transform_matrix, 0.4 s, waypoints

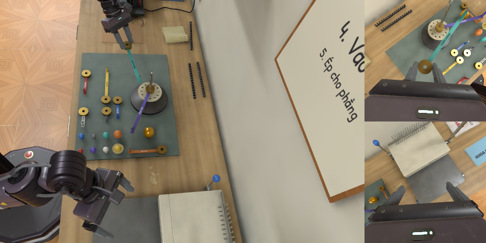R 597 -125 280, 47 -5 -88, -10 -99 1, 110. L 394 528 178, 45 -20 -87, -41 -91 0, 37. Base. Camera 672 -252 984, 3 52 -85, 96 22 16
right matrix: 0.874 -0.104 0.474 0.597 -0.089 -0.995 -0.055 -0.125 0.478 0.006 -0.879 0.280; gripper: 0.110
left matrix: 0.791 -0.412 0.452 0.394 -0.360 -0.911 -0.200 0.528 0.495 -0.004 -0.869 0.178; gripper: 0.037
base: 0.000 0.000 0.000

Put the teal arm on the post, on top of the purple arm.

right matrix: 0.874 -0.104 0.475 0.596 -0.089 -0.995 -0.055 -0.125 0.478 0.005 -0.878 0.281
left matrix: 0.841 -0.240 0.486 0.453 -0.211 -0.971 -0.115 0.477 0.499 -0.006 -0.867 0.231; gripper: 0.024
